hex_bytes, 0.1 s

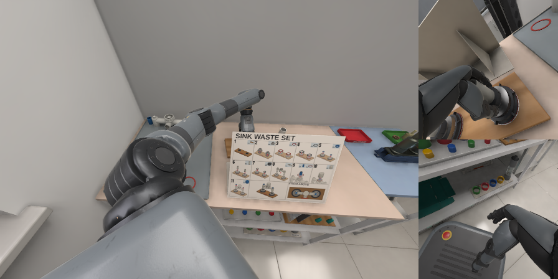R 152 987 -51, -52 85 8, 78 43 46, 96, tips 17 -13 122, 29 106 123, 6 107 125, -18 107 121. L 186 559 548, 1 100 0, -12 0 99, 44, tips 17 -15 123, 26 -76 125, 6 -75 125, -13 -42 57. Base. Head 54 46. Camera 1464, 0 72 70, 100 0 0

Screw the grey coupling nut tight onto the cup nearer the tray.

8008008008008008000008008008008008008008008008008008008008008008007E78037568487FE8197FF8007EE8028007EF802800800800800800800800800
